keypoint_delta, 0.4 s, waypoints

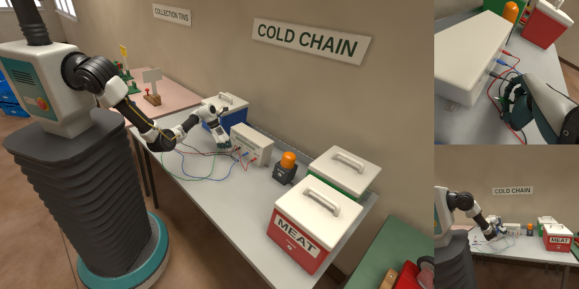R 69 720 949, 11 97 20, 59 10 -80, 1, tips 17 34 107, 22 54 109, 6 45 63, -10 43 56, -22 42 51. Base. Camera 771, 2 60 80, 100 -4 0

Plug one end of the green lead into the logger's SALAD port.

R511491510489504481482503486t503506496i499489494m500500500r500500500l500500500 B500500500
